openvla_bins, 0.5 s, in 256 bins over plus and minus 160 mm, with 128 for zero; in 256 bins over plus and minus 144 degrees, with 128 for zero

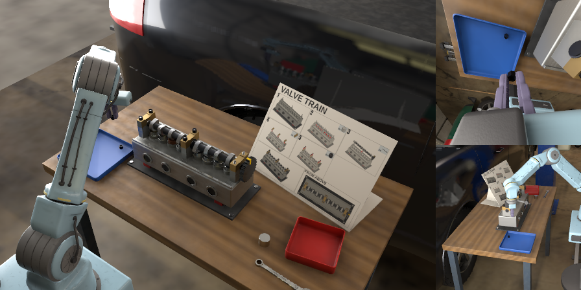R -356 -102 1454, 1 77 64, 99 10 -14, 12. Base. Camera 1030, 0 -77 -64

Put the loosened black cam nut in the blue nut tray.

118 198 196 128 142 140 0 128 128 128
